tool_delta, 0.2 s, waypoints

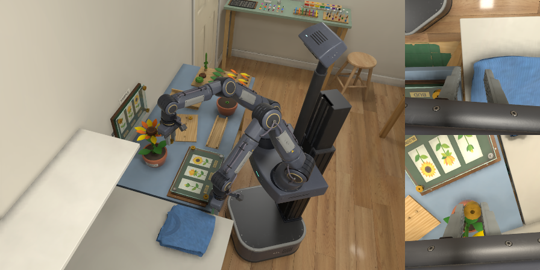R -126 1037 958, 0 100 0, -59 0 -81, 24. L 101 1227 711, 0 100 0, -41 0 -91, 35. Base. Camera 1335, 2 72 69, 100 -2 0

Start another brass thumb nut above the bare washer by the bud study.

R529524502499501454476 L500500500 B500500500
